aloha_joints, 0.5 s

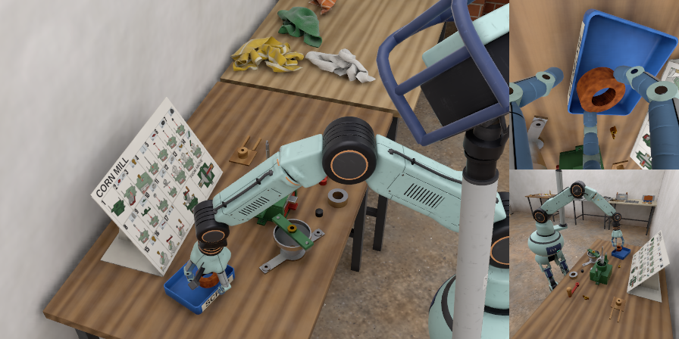R joints -41 48 77 -22 43 62, 487 392 867, 21 -3 -98, 97 -10 22, 64, tips 0 -47 147, 35 13 150, -34 13 150. Torso joints 274. Base. Camera -318 901 2075, 56 -48 -67, -68 -73 -6
[-0.720, 0.831, 1.352, -0.380, 0.745, 1.075, 0.45, 0.000, -0.047, 0.147, 0.035, 0.013, 0.150, -0.034, 0.013, 0.150, 0.274, 0.000, 0.000, 0.000]

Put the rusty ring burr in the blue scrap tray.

[-0.716, 0.886, 1.344, -0.394, 0.693, 1.095, 0.35, 0.000, -0.047, 0.147, 0.015, 0.009, 0.146, -0.014, 0.009, 0.146, 0.274, 0.000, 0.000, 0.000]
